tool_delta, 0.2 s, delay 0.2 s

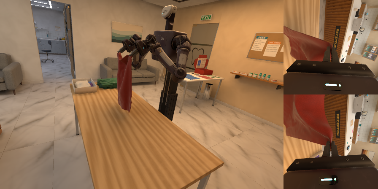R -185 110 1242, -67 61 -43, -52 -79 -33, 4. L -68 109 1057, -66 62 -42, -52 -79 -33, 4. Base. Camera 1423, 4 36 93, 99 -11 0

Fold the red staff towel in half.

R501500501500500500497 L501500501500500500497 B492477490
